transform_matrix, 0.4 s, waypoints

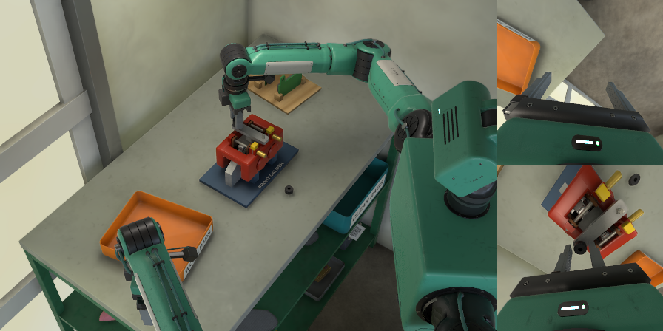R 516 -541 171, 0 -1 -100, -39 92 -1, 33. L 653 46 202, 0 0 -100, 0 100 0, 110. Base. Camera 403 741 1415, 4 -67 -74, -100 -6 0
right matrix: -0.922 -0.387 0.001 0.516 -0.387 0.922 -0.009 -0.541 0.003 -0.009 -1.000 0.171; gripper: 0.033
left matrix: -1.000 -0.001 -0.002 0.653 -0.001 1.000 0.002 0.046 0.002 0.002 -1.000 0.202; gripper: 0.110
base: 0.000 0.000 0.000

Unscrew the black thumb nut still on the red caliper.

right matrix: -0.874 0.485 -0.002 0.516 0.485 0.874 -0.007 -0.541 -0.002 -0.007 -1.000 0.171
left matrix: -1.000 -0.001 -0.001 0.653 -0.001 1.000 0.003 0.046 0.001 0.003 -1.000 0.202
